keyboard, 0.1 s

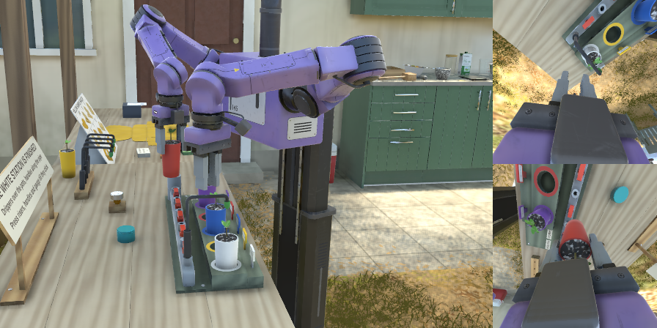R -205 396 1504, -1 100 1, -79 -1 -62, 55. L -75 368 1116, 0 100 0, 66 0 75, 26. Base. Camera 626, 1 28 96, 100 -2 0

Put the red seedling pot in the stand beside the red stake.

R> d23 f12 s9 q3 x3
